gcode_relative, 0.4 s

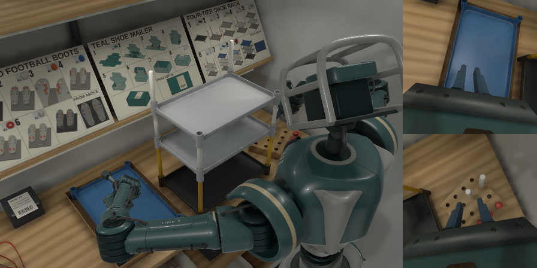R 551 -532 179, 49 -10 -87, -20 -98 0, 34. L 589 305 158, 54 -2 -84, -3 -100 1, 18. Base. Camera -271 666 1127, 60 -52 -60, -66 -75 -1

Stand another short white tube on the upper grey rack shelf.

T1 G91 G1 X7.2 Y-0.6 Z-12.0
M100 (base) 0.3 0.4 0.0
